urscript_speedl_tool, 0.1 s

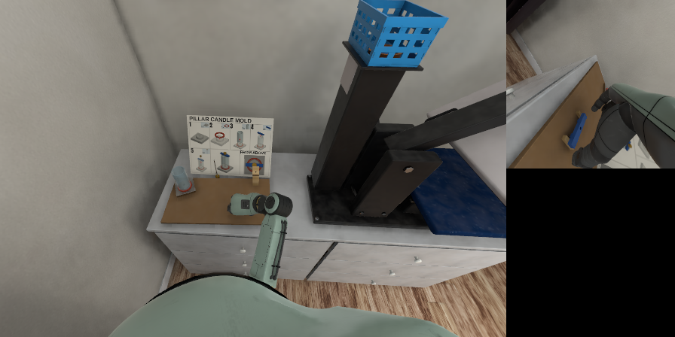R -41 752 444, 1 83 56, -100 0 1, 63, tips 20 0 149, 19 112 150, 8 53 89, -14 48 80. Base. Camera 814, 0 75 66, 100 0 0

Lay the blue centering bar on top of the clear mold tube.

speedl(in_tool([0.028, -0.006, 0.067, 0.12, 0.01, 0.03]), a=5)
rq_move(116)
set_thumb([0.000, 0.000, 0.000])
set_index([0.000, 0.000, 0.000])
set_middle([0.000, 0.000, 0.000])
set_ring([0.000, 0.000, 0.000])
set_base([0.000, 0.000, 0.00])
